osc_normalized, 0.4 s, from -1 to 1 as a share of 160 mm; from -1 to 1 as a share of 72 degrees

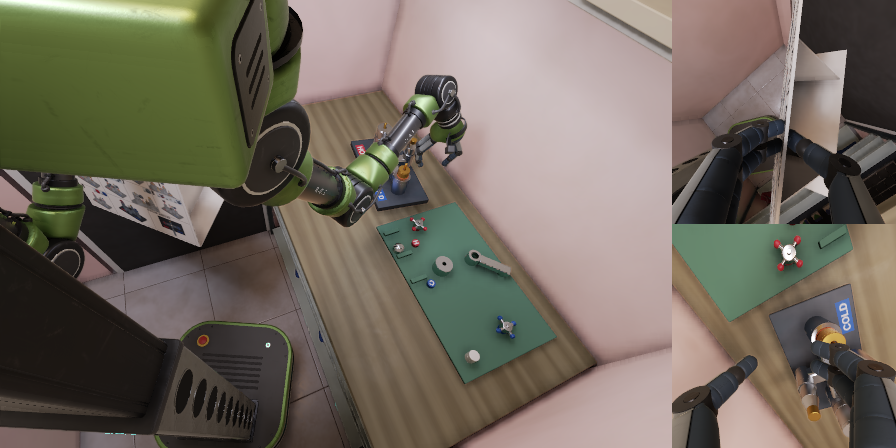R 526 -630 1016, 2 1 -100, -3 100 0, 57, tips 0 -38 145, 12 37 146, -12 36 147. L 406 223 1072, -4 29 -96, 94 -32 -13, 0, tips 0 7 144, 12 -6 146, -12 -7 146. Base. Camera -175 -321 1671, 56 -4 -82, 5 -100 8

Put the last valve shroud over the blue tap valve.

[-0.671, -0.178, -0.181, 0.000, 0.005, -0.045, 0.08, 0.000, 0.000, 0.000, 0.000, 0.000, 0.000, 0.000, 0.000, 0.000, 0.000, 0.000, 0.000, 0.000, 0.000, 0.000, 1.00, 0.000, 0.000, 0.000, 0.000, -0.006, 0.006, 0.000, 0.000, 0.000, 0.000, 0.000, 0.000]
